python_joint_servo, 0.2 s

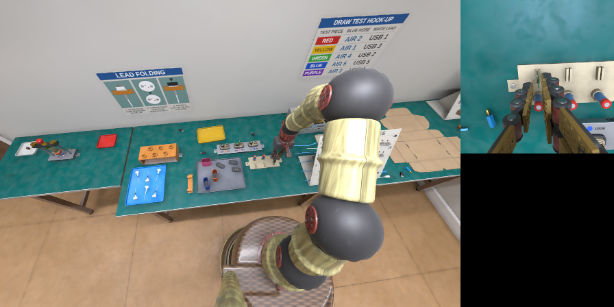R joints 8 15 36 100 0 28 -15, 523 -66 82, 0 0 -100, -13 99 0, 12. Torso joints 255. Base. Camera 45 191 930, 51 0 -86, 1 -100 0
arm.servo_j([0.136, 0.268, 0.636, 1.747, 0.003, 0.484, -0.267])
arm.gripper.move(0.012)
torso.move(0.255)
base.move(0.000, 0.000, 0.000)

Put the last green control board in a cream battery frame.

arm.servo_j([0.136, 0.303, 0.655, 1.731, 0.004, 0.446, -0.267])
